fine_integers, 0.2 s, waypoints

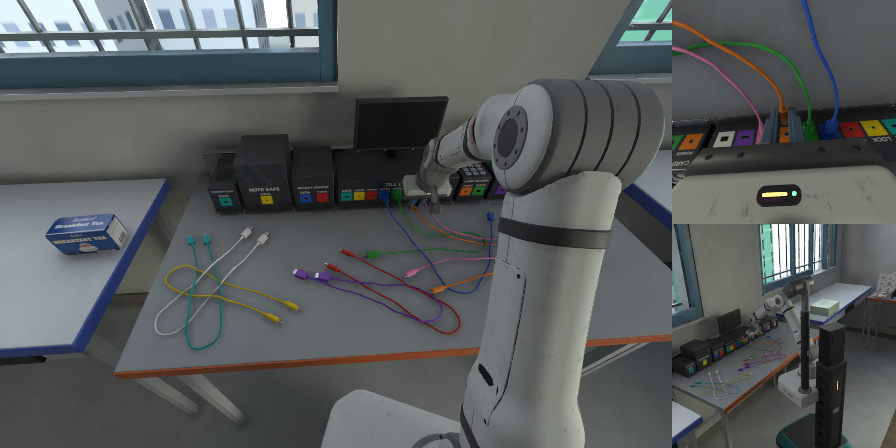R 655 143 50, 32 13 -94, -36 93 1, 11. Base. Head 17 46. Camera 0 174 603, 66 21 -72, 30 -95 0
65535,14283,5033,-5141,27474,998,1096,0,0,0,3040,7998

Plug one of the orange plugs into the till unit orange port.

66677,14640,4997,-5113,27304,1022,0,9,0,2,3037,7998
